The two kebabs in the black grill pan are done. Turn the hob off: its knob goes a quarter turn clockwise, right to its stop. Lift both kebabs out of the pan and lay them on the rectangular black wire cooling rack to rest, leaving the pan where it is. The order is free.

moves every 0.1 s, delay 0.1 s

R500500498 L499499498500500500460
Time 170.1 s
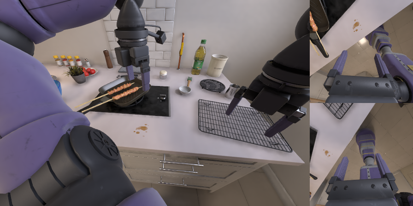C541 R549549289500600500563500423068e562513235 L484540318500600500564500423068e433507297

L493504502501499499460
L484511508502498498460e488511497
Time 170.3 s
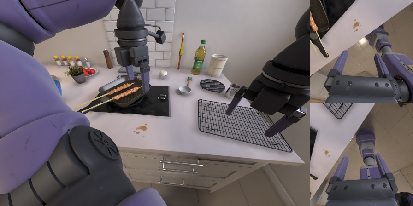C541 R549549289500600500563500423068e562513235 L483540319500600500564500423060e433507297

R499499498 L473519514504497497471e481515489
L463525519505497496500e476519483
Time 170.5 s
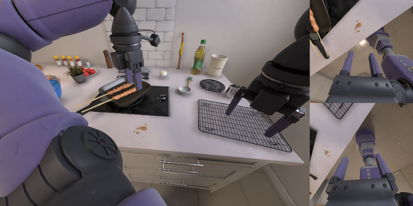C541 R549549289500600500563500423068e561513235 L479544321503600502565500424031e430510296

L458529522505496496500e477517479
L455531524506495496500e481512477
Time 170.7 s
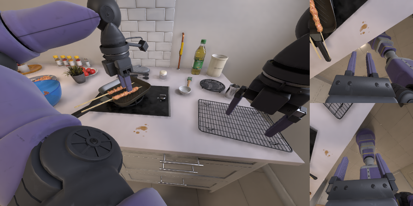C541 R549549289500600500563500423068e562513235 L468551328507600506568499427023e422516289

L454531525507495495500
L454531525507495495500
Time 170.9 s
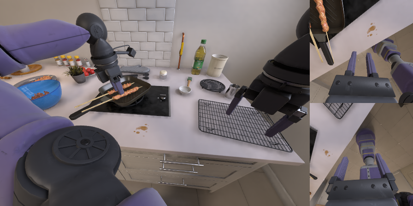C541 R549549289500600500563500423068e562513235 L461557332510599510570500429023e420517286

L455530524506495496500
L457528523506496497500
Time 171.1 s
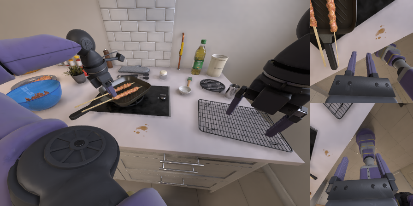C541 R549549289500600500563500423068e562513235 L449566340515598515573499432023e416521281

L462525520505496497500
L468521516505496497500
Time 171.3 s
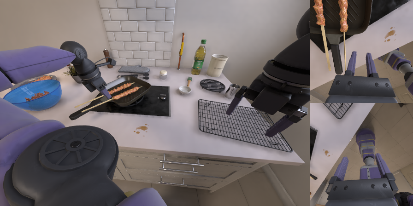C541 R549549289500600500563500423068e562513235 L442570343517597518574499433023e416522281

L475516513504497498500
L481511509503498499500
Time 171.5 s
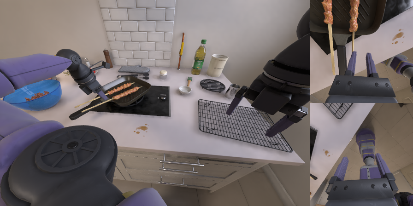C541 R549549289500600500563500423068e562513235 L435576348520595522576499435023e415526282

L488506505
L495502501
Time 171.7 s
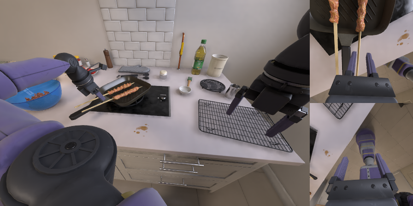C541 R549549289500600500563500423068e562513235 L433577349520595523577499436023e415527282

hold
hold
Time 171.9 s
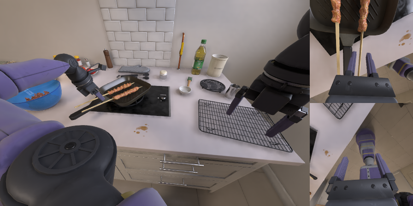C541 R549549289500600500563500423068e562513235 L432578350520595523577500436023e415527282

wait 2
L499499498
L500498497
hold
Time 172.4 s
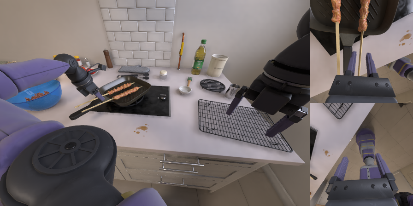C541 R549549289500600500563500423068e562513235 L432578349520595524577500436023e415527282

hold
L500501499
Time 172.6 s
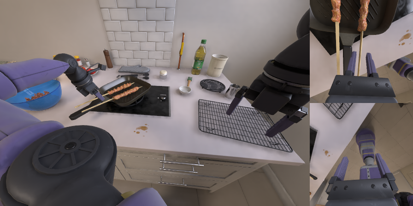C541 R549549289500600500563500423068e562513235 L432577349520595524577500436023e415527282

L501508501500499500500
L502515503
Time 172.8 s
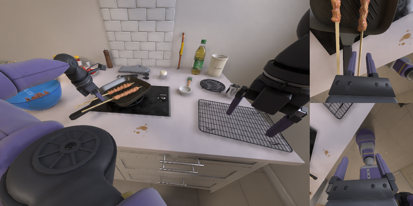C541 R549549289500600500563500423068e562513235 L432578349520595524577500436023e415527282

L503516504501499500500
L503515502
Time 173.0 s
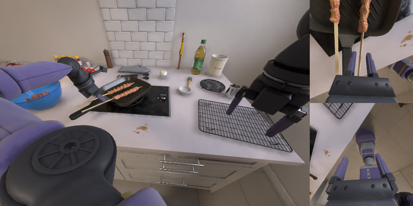C541 R549549289500600500563500423068e562513235 L432582351520595524577500437023e416529284

L502511500
L501506499
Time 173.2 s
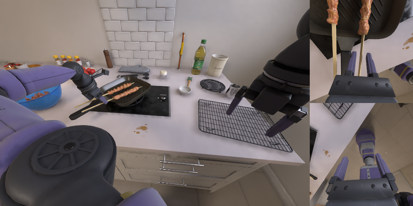C541 R549549289500600500563500423068e562513235 L433585351519595524578500437023e416529284

L500503499
hold
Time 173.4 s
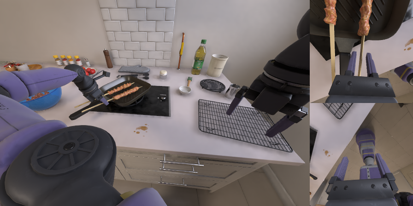C541 R549549289500600500563500423068e562513235 L433587351519595524578500437023e416530285

hold
hold
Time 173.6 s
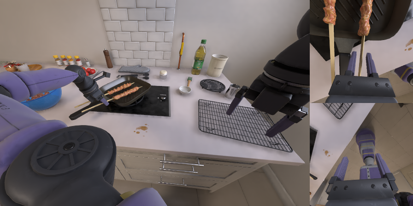C541 R549549289500600500563500423068e562513235 L433587352519595524578500437023e416530285

L500498498500500500493
hold
hold
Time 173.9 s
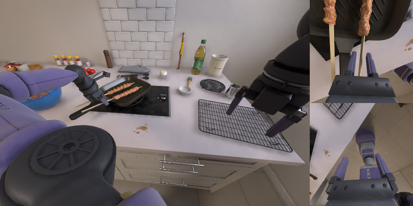C541 R549549289500600500563500423068e562513235 L433587352519595524578500437022e416530285

L500500499500500500493
hold
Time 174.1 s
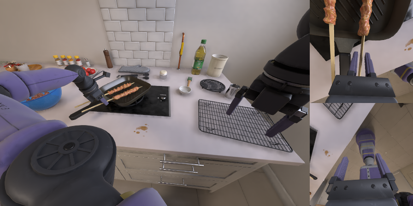C541 R549549289500600500563500423068e562513235 L433587352519595524578500437009e416530285

L500499498500500500497
hold
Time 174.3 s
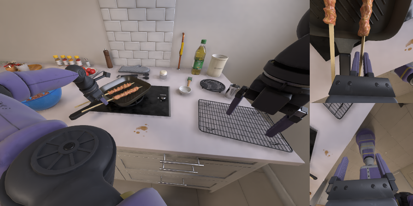C541 R549549289500600500563500423068e562513235 L433587352519595524578500437003e416530285

L500499498500500500497
hold
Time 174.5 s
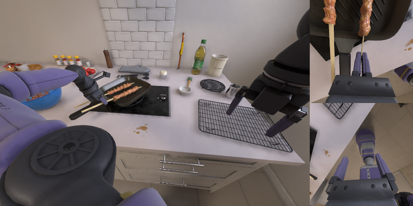C541 R549549289500600500563500423068e562513235 L433587352519595524578500437002e416530285

hold
L500499498500500500504
hold
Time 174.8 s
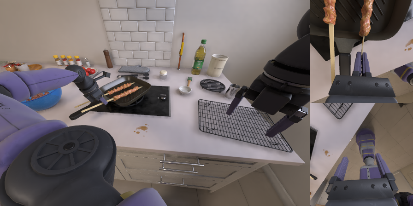C541 R549549289500600500563500423068e562513235 L433587352519595524578500437002e416530285

hold
hold
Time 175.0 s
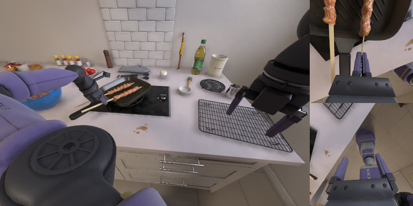C541 R549549289500600500563500423068e562513235 L433587352520595524578500437002e416530285

hold
L500485499503500498500
L503472499506501496500
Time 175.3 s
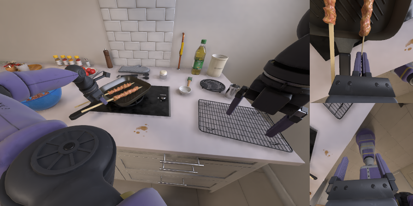C541 R549549289500600500563500423068e562513235 L433585352520595525578500437002e416529284

L516466499507504495500
L531467499507507495500
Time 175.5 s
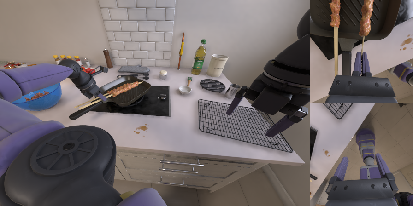C541 R549549289500600500563500423068e562513235 L435579352523593529577501436002e415529283

L546480498505510496500
L556495497503513498500
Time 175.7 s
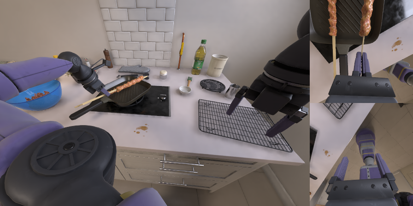C541 R550549289500600500563500423068e562513235 L443573352528591531573501432002e415528282

L560501496502515500500
L561502496502515500500
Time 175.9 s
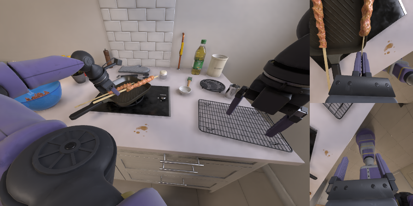C541 R549549289500600500563500423068e562513235 L456573351531590530565502424002e416527285

L560502495502515499500
L560502495502515499500
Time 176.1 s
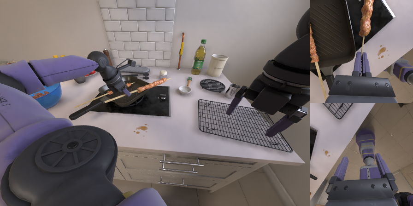C541 R549549289500600500563500423068e562513235 L469573351534590527556504417002e419528290

L561502495502515500500
L561502495501515500500
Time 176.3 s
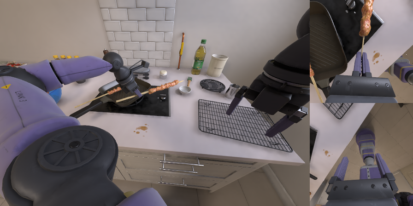C541 R549549289500600500563500423068e562513235 L482574350536590524547505412002e423530297

L561502495502515499500
L561502495502515499500
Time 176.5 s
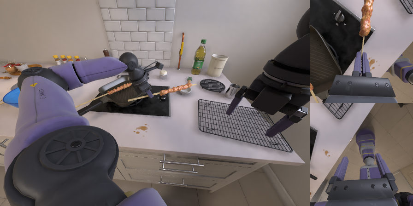C541 R549549289500600500563500423068e562513235 L498575349539590520533506406002e433535308

L561502495502515499500
L560501495502515499500e550516524
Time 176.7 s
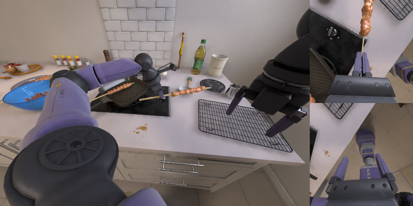C541 R549549289500600500563500423068e562513235 L512576348541590516523507403002e443540314

L560501495502515500500e554511519
L560502495503515500500
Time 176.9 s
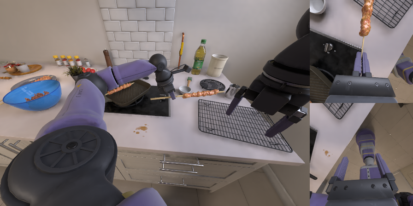C541 R549549289500600500563500423068e562513235 L525576348542590511511507401002e454543319

L560504495503514499500
L558506495502513499500
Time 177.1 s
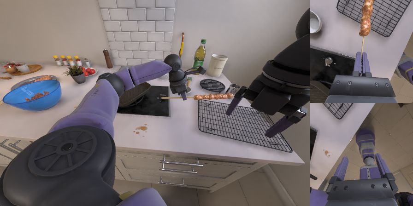C541 R549549289500600500563500423068e561513235 L538578347543590508500509400002e466545320

L552515496502511499500
L543525497502509499500
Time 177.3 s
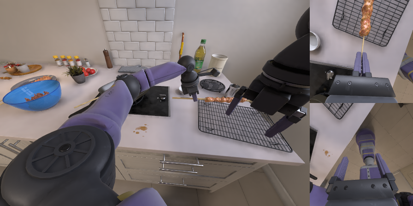C541 R549549289500600500563500423068e561513235 L547579347543590505493509401002e473545320

L529529498
L517529498501502500500
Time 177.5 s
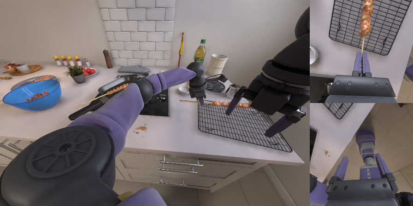C541 R548549289500600500563500423068e561513235 L556588347543590503487510401002e486548318

L510524498
L506518497501500499500
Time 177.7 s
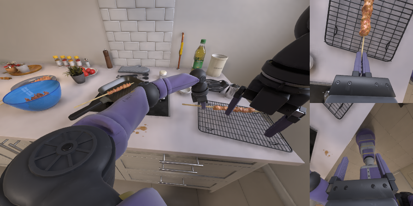C541 R548549289500600500563500423068e561513235 L559592347543590503486510401002e488550317

L502509497
hold
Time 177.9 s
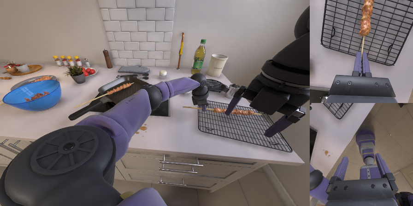C541 R548549289500600500563500423068e561513235 L560596347544590504487511401002e490552315

L499499497
hold
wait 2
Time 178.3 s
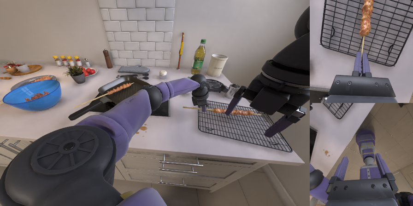C541 R549549289500600500563500423068e561513235 L560596347544590504487511401002e490552315

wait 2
L498498497
hold
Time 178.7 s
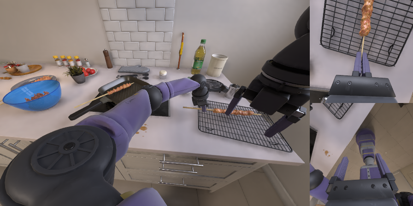C541 R548549289500600500563500423068e561513235 L560596347544590504487511401002e490552316

hold
L499499497
L500502497
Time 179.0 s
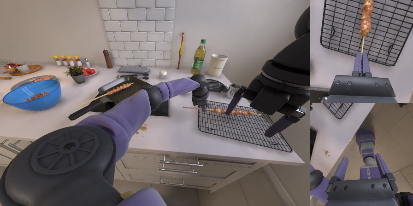C541 R548549289500600500563500423068e561513235 L560596347544590504487511401002e490552316

L502508498
L504510499
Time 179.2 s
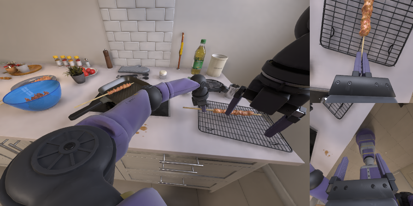C541 R548549289500600500563500423068e561513235 L560597347544590504487511401002e490552315

L503507499
L501503498
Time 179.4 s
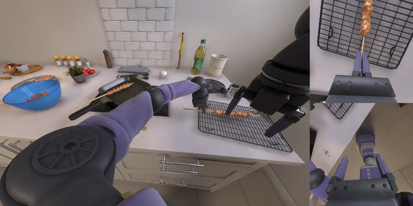C541 R549549289500600500563500423068e561513235 L561600347543590504487510401002e493553314

hold
hold
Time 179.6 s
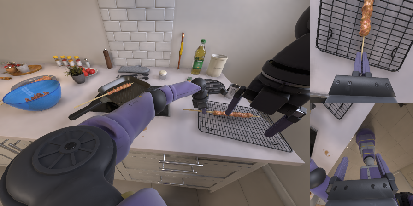C541 R548549289500600500563500423068e561513235 L562601347543590504487511401002e494553314

hold
hold
L499499497500500501522
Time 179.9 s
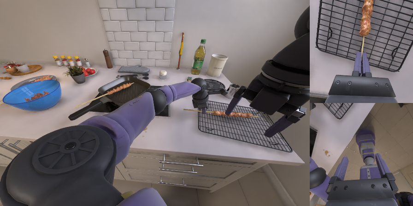C541 R548549289500600500563500423068e561513235 L562601347544590504487511401002e494553314

hold
L498498497
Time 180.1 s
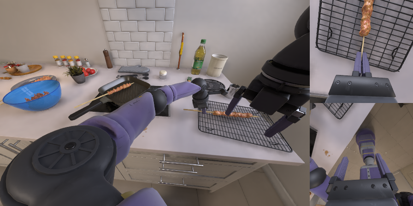C541 R548549289500600500563500423068e561513235 L562601347543590504487510401002e495553313

hold
hold
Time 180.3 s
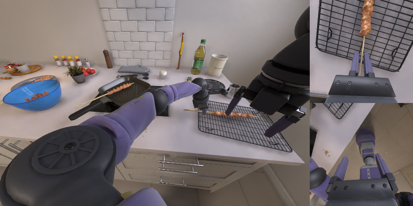C541 R549549289500600500563500423068e561513235 L562601347543590504487510401019e495553313

hold
L496492496
